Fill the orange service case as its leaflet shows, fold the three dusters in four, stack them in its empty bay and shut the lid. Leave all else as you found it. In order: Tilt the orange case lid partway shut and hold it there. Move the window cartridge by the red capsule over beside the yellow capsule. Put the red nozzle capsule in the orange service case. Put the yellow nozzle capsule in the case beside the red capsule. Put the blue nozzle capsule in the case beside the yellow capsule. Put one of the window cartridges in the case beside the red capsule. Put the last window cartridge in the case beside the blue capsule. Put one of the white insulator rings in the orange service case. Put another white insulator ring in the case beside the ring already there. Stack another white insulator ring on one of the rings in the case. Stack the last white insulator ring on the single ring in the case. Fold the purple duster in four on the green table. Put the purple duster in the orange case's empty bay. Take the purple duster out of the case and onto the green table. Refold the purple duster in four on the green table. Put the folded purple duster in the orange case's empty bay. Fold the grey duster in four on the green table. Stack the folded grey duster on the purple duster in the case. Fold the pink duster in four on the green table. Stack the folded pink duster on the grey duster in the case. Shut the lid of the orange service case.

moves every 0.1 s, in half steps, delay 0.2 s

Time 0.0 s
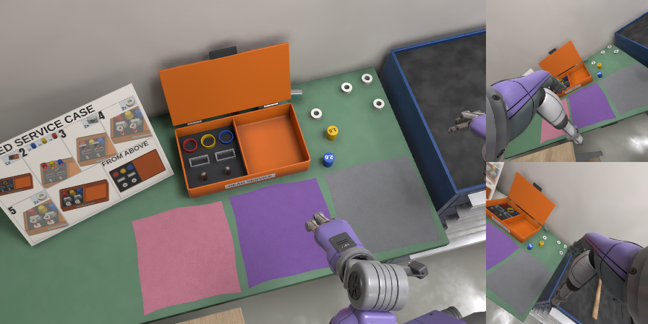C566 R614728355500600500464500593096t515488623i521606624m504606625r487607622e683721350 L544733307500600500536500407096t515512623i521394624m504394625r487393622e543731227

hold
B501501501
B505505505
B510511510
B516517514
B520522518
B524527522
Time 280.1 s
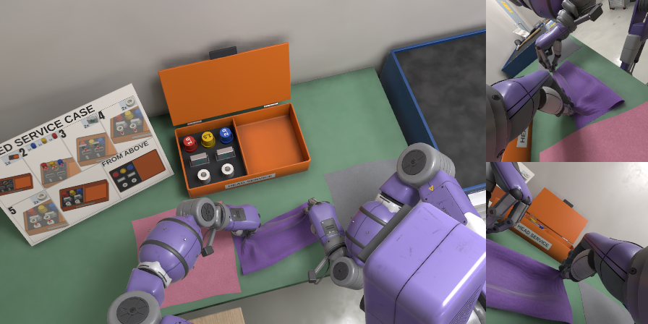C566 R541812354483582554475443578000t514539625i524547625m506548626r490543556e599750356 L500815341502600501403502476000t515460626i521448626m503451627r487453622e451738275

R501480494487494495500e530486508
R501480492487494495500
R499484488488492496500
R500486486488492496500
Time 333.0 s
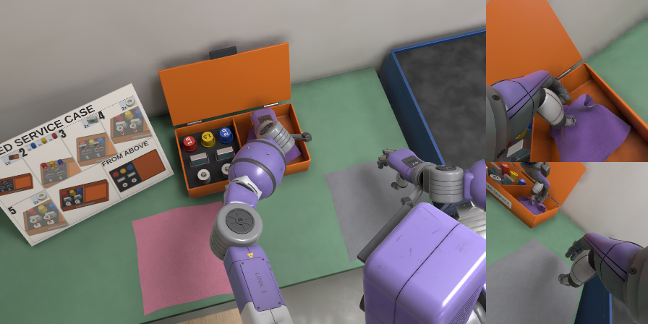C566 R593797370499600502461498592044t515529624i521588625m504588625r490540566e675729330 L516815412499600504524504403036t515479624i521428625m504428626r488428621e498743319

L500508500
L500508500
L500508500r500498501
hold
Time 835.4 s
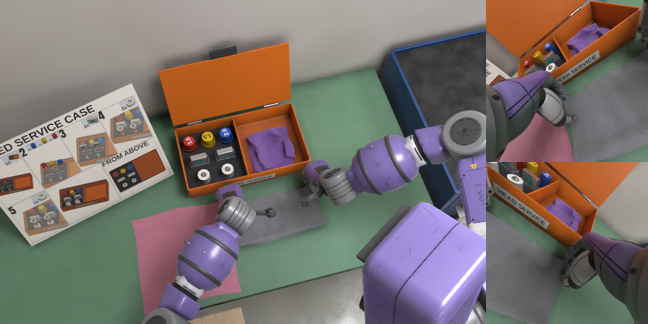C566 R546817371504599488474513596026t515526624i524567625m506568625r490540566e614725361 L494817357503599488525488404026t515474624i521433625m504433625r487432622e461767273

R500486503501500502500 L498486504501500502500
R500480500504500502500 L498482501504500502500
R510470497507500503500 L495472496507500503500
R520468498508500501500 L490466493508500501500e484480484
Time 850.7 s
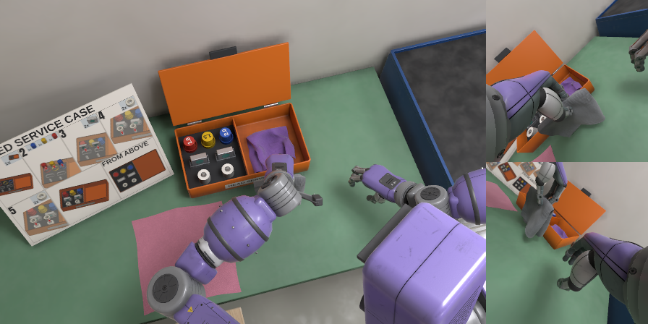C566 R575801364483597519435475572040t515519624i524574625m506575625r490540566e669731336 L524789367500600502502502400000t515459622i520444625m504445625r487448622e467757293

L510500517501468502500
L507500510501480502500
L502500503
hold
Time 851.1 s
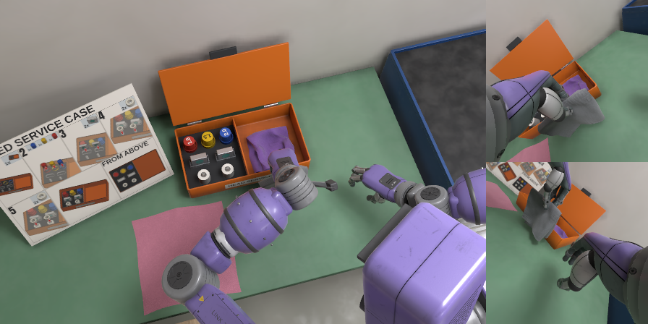C566 R575801364483597519435475572040t515519624i524574625m506575625r490540566e669731336 L526789370500600502524502403000t515459622i520444625m504445625r487448622e474759299

L498500501500500500500
L500500500
hold
hold
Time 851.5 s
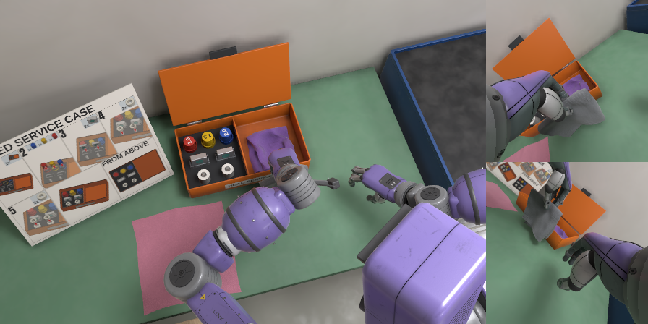C566 R575801364483597519435475572040t515519624i524574625m506575625r490540566e669731336 L526789370500600502524502403000t515459622i520444625m504445625r487448622e474759299

hold
hold
hold
L498502514
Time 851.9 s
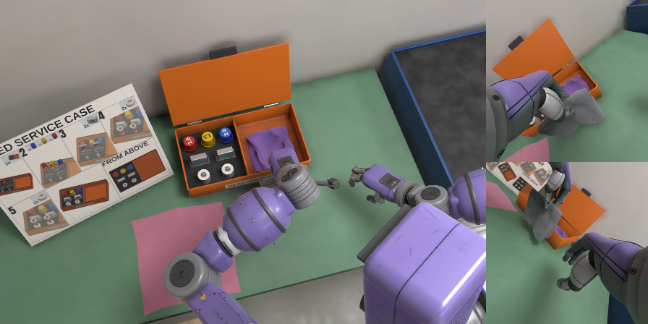C566 R575801364483597519435475572040t515519624i524574625m506575625r490540566e669731336 L526789370500600502524502403000t515459622i520444625m504445625r487448622e474759299

L492504527
L493506535e508490511
L494506533
L494504533
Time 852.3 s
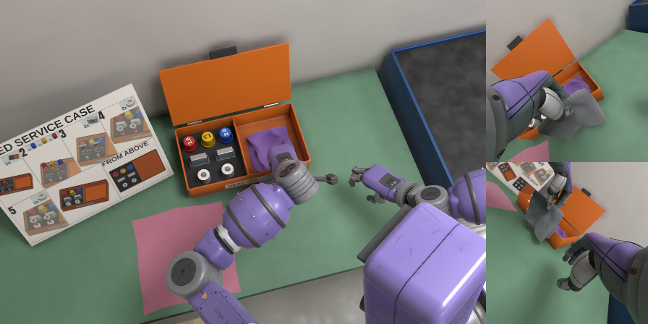C566 R575801364483597519435474572040t515519624i524574625m506575625r490540566e669731336 L525790375500600502524502403000t515459622i520444625m504445625r487448622e475758301

L493506532
L494504533
L494506533503500500500
L493506535
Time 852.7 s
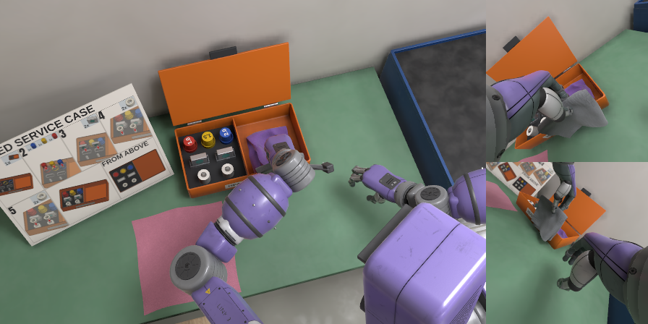C566 R575801364483597519435475572040t515519624i524574625m506575625r490540566e669731336 L524791382500600502524502403000t515459622i520444625m504445625r487448622e477757303

L491506533
L493506532
L493510532
L493512532
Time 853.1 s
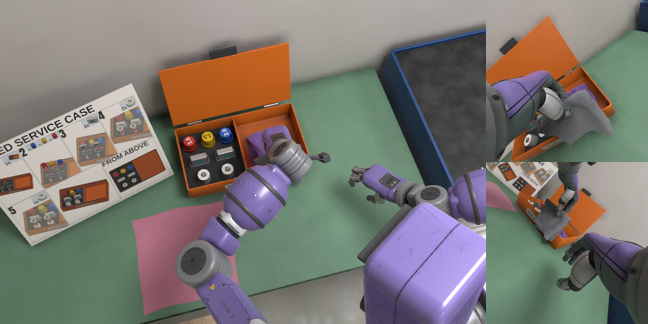C566 R575801364483597519435475572040t515519624i524574625m506575625r490540566e669731336 L522793390499600503524503403000t515459622i520444625m504445625r487448622e480756305

L492514530
L494516529
L494520526
L494522526
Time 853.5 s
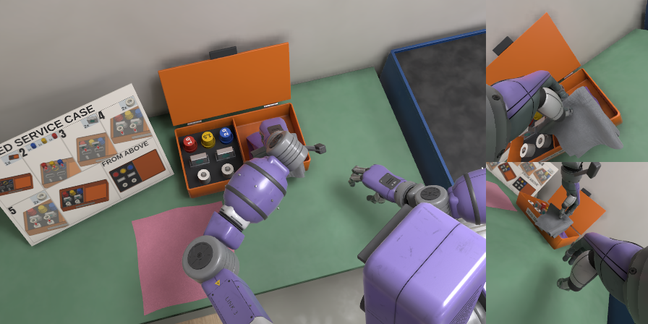C566 R575801364483597519435475572040t515519624i524574625m506575625r490540566e669731336 L521796396500600503524503403000t515459622i520444625m504445625r487448622e484756308

L494522526
L493522525
L495524523
L493526522
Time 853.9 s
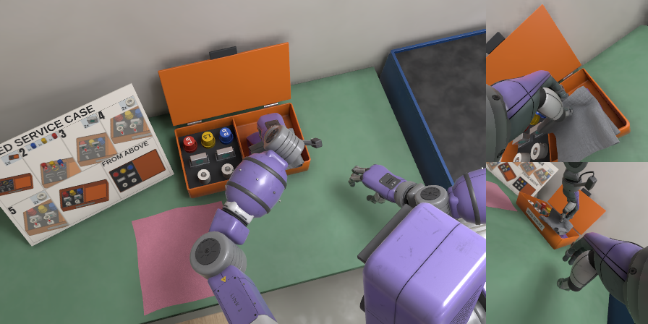C566 R575801364483597519435475572040t515519624i524574625m506575625r490540566e669731336 L520800401500600503524503403000t515459622i520444625m504445625r487448622e488757310

L494528519498500501500e515498511
L494528519497500500500
L495526521496500498500
L496524522493500497500
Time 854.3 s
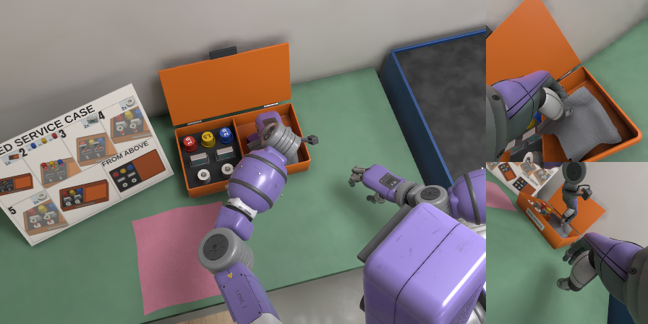C566 R575801364483597519435475572040t515519624i524574625m506575625r490540566e669731336 L518806405500600501524501403000t515459622i520444625m504445625r487448622e492757312

L495526523492500499500
L495526523492500499500
L495526521492500499500
L498516511
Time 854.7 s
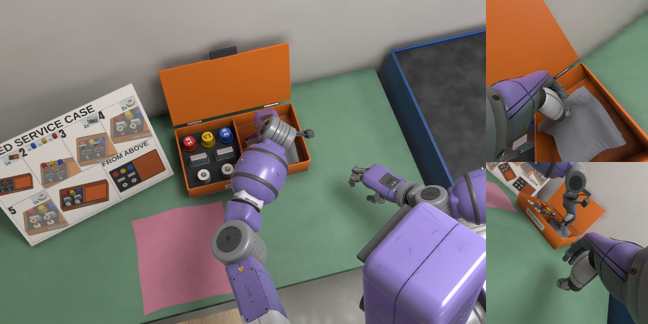C566 R575801364483597519435475572040t515519624i524574625m506575625r490540566e669731336 L517812410501600495523495403000t515459622i520444625m504445625r487448622e500755316

hold
hold
hold
L498500501e500490503
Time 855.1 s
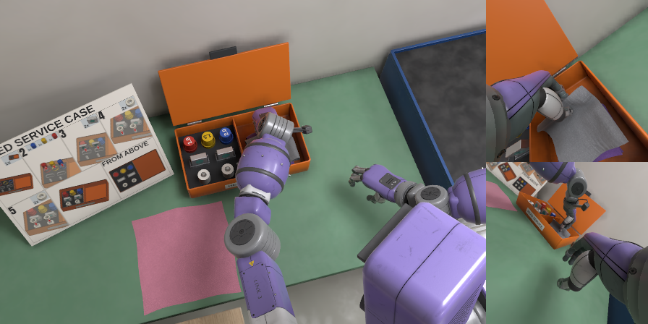C566 R575801364483597519435475572040t515519624i524574625m506575625r490540566e669731336 L517814411501600493523493403000t515459622i520444625m504445625r487448622e504754318

L500498503t501495498i500504498m500499499r500496500e501486504
L498496504t500506501i500495500m500492500r500492499e501488504
L501500502t500514502i500489501m500488501r501488500e501492504
L500496503t500516502i500488501m500489501r501491499e500492503
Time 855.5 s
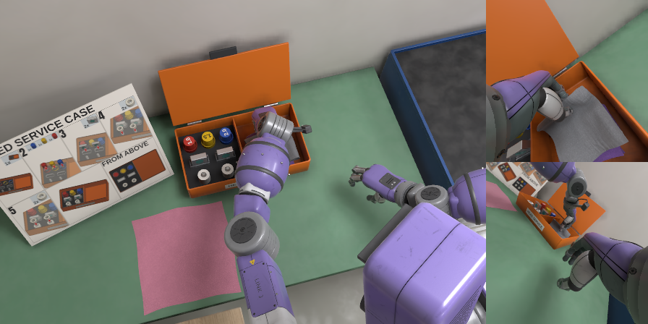C566 R575801364483597519435475572040t515519624i524574625m506575625r490540566e669731336 L517814412501600493523493403002t515460622i521443624m504442624r487444622e504752318

L500494503t500511501r500490500e500490503
L500494503r500494500e500492503
Lt500501500e500492503
L498494501
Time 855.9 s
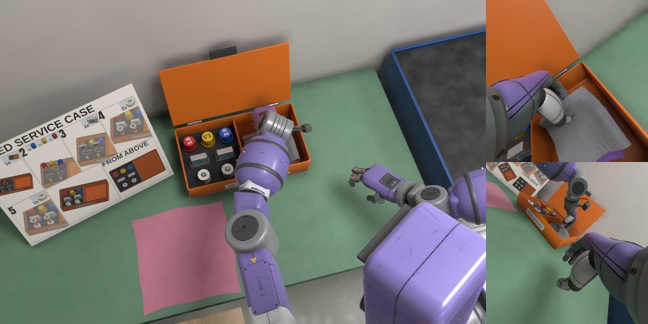C566 R575801364483597519435475572040t515519624i524574625m506575625r490540566e669731336 L517813412501600494523493403028t515475624i521432626m504432625r488432621e504750319

L498490501
L500486503503498500500
L500482503508498501500
L500476503508500501500
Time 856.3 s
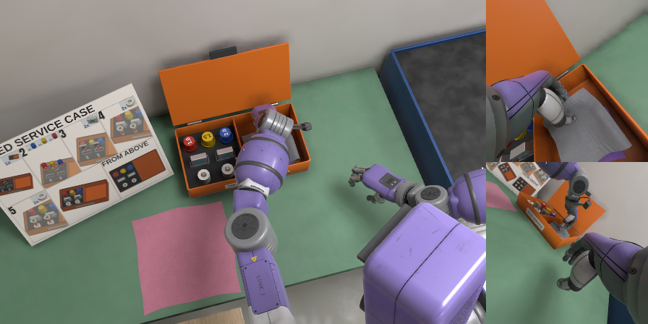C566 R575801364483597519435474572040t515519624i524574625m506575625r490540566e669731336 L517811413501600494524494403028t515475624i521431626m504431625r488431622e503749319

L497468500508500501500
L502458496510500503500
L503450490510500503500
L503440480508500501500
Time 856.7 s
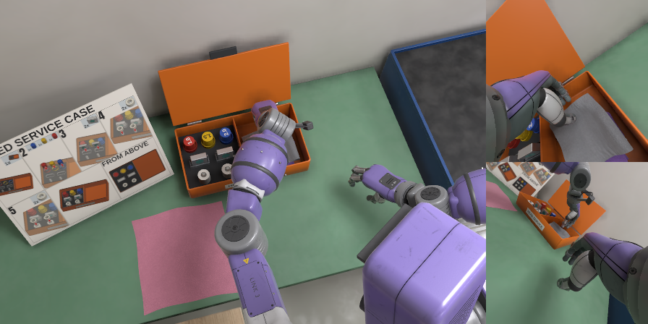C566 R575801364483597519435474572040t515519624i524574625m506575625r490540566e669731336 L517804413500600501524501403028t515475624i521431626m504431625r488431622e497748318

L506438474508500501500
L503460480
hold
hold
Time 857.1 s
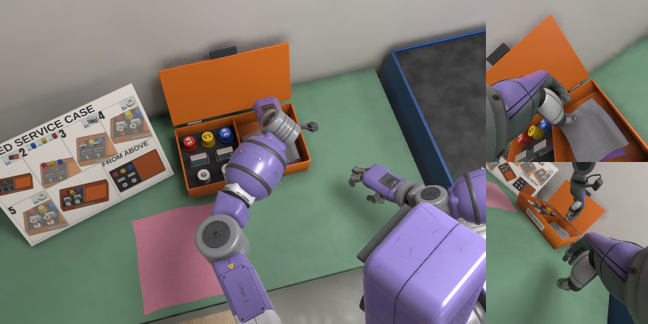C566 R575801364483597519435474572040t515519624i524574625m506575625r490540566e669731336 L517792409498600507524507403028t515475624i521431626m504431625r488431622e488745315

L501500502
hold
hold
Ri500502501
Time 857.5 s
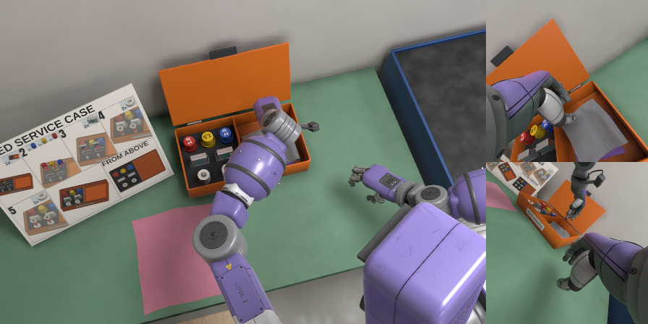C566 R575801364483597519435475572040t515519624i524574625m506575625r490540566e669731336 L518792409498600507524507403028t515475624i521431626m504431625r488431622e488745315

Rt500493501i500510502m500505501r500499505
Rt500481501i499519501m500515501r499502526
Rt500474500i498526499m499524501r498529551
Rt501476498i497519498m498524500r498557549
Ri498512497m498518498r499558528
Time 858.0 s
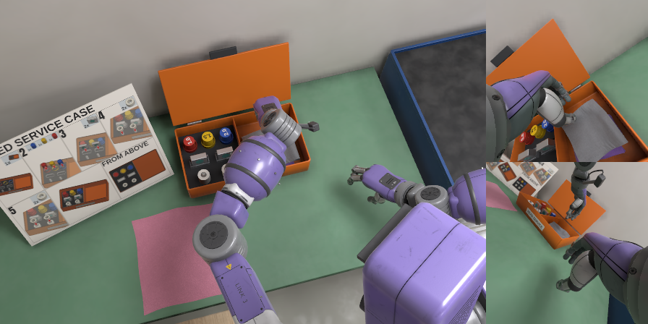C566 R575801364483597519435475572074t514502626i523594627m506589627r489542595e669731336 L518792409498600507524507403028t515475624i521431626m504431625r488431622e488745315

Rm499509498r499541505
Rr500518498
Rr500508498
R487498495497502500500t500509501i500496500m500494500r500494499 L488498486t500506500i500495500m500495500r500494500
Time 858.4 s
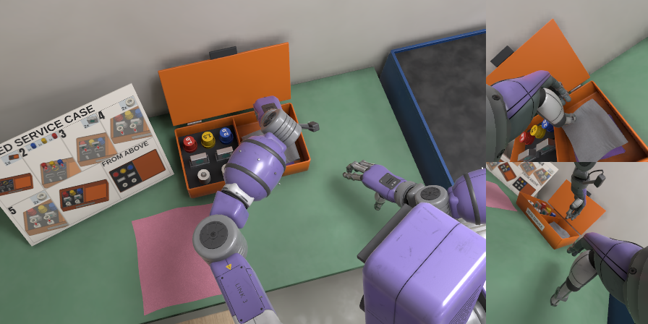C566 R575801364483597519435475572096t515489623i521603625m504606625r488602623e669731336 L518792409498600507524507403028t515475624i521431626m504431625r488431622e489745315

R461494483496508498500t500515501i500491500m500488500r500488500 L465492461t500509500i500491500m500491500r500491500e448494471
R441490476494510495500t500514501i500491500m500487501r500488500 L447490442
R436488472494512495500t500512500m500488500r500488500 L442488438
R436490472494512495500t499512500i500493499m500488500r500488500e406498561 L442490436497500500500
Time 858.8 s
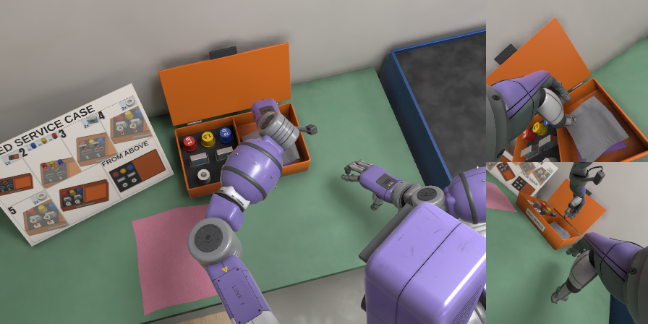C566 R570800362485597518438477574082t516500625i521595627m504598625r488596622e661731344 L513791404498600507524507403041t515481624i521425626m504425625r488425622e480745309

R436490472494512495500t499512500i500491500m500488500r500488500e400498556 L443488437
R437492473494512495500t500505500i500490500m500489500r500495500e401498548 L442492438496500498500
R435494475494510495500t500503500i500491500m500495500r500495500e400502539 L439498438
R437496476495510496500t500502500i500496500m500496500e403504529 L440500439
